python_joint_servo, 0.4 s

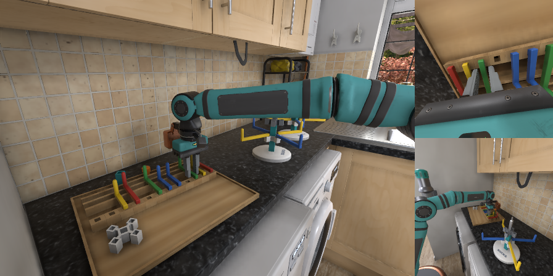R joints -37 19 77 0 84 24, 687 478 46, 0 0 -100, -23 97 0, 22. Base. Camera 132 698 363, 85 -43 -31, -46 -89 -2
arm.servo_j([-0.652, 0.326, 1.345, -0.001, 1.464, 0.425])
arm.gripper.move(0.022)
base.move(0.000, 0.000, 0.000)

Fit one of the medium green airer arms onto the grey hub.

arm.servo_j([-0.652, 0.327, 1.342, -0.002, 1.467, 0.424])
arm.gripper.move(0.015)
